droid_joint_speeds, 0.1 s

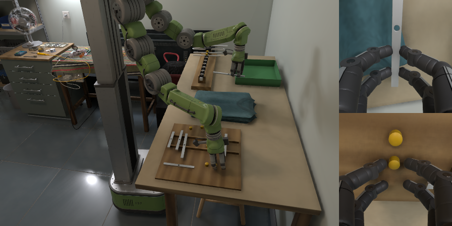R joints 42 18 13 59 158 98 20, 484 -512 27, 19 0 -98, 3 100 0, 23, tips 18 -19 147, 18 20 147, -18 19 147, -18 -20 146. L joints -11 32 13 62 129 136 28, 608 93 164, 0 0 -100, 38 93 0, 6, tips 18 11 146, 18 -11 146, -18 -11 146, -18 11 146. Torso joints 814. Base. Camera 396 -1351 827, -11 83 -54, 99 11 -4

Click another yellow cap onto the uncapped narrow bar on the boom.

[0.00, 0.00, 0.00, 0.00, 0.00, 0.00, 0.00, 0.89, 0.000, 0.013, 0.000, 0.000, -0.010, 0.000, 0.000, -0.010, 0.000, 0.000, 0.010, 0.000, -0.01, -0.03, 0.03, 0.01, -0.03, 0.08, 0.00, 1.00, 0.000, 0.000, 0.000, 0.000, -0.011, 0.001, 0.000, 0.000, 0.000, 0.000, 0.000, 0.000, 0.000, 0.000, 0.000, 0.00]
